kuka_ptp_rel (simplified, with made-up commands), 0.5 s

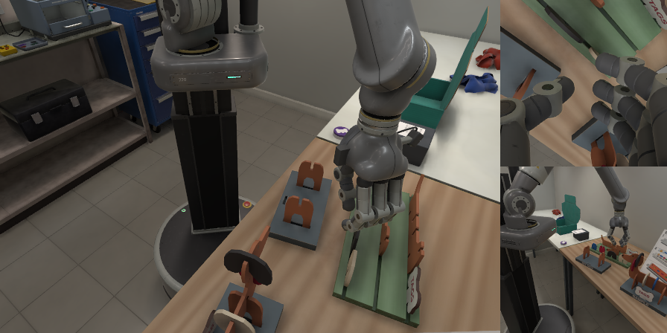R joints -45 34 -14 109 0 37 6, 517 293 1025, 10 2 -99, 98 18 11, 19, tips 0 -22 176, 30 20 178, 0 20 178, -30 21 178. Torso joints 902. Base. Camera 866 41 1465, -74 10 -66, 13 99 1

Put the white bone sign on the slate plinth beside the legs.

PTP_REL {A1 6.22, A2 5.73, A3 6.97, A4 -11.91, A5 -5.05, A6 5.77, A7 -18.37}
GRIP(19.9)
